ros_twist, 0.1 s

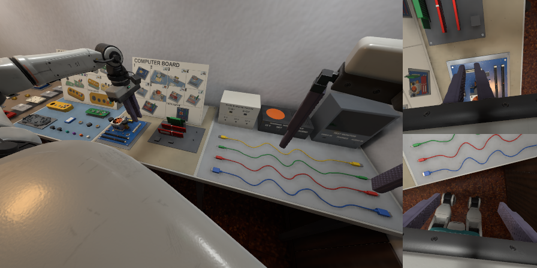R 370 -46 297, 0 0 -100, 0 -100 0, 128. L 335 584 97, 0 0 -100, -93 -37 0, 20. Head 38 46. Camera 133 49 495, 54 42 -73, 61 -79 0

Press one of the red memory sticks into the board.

right_twist: {linear: {x: 0.000, y: 0.000, z: 0.000}, angular: {x: 0.00, y: 0.00, z: 0.00}}
right_gripper: {position: 0.128}
left_twist: {linear: {x: 0.115, y: -0.215, z: 0.009}, angular: {x: 0.00, y: 0.00, z: 0.00}}
left_gripper: {position: 0.020}
head: {pan: 0.00, tilt: 0.00}
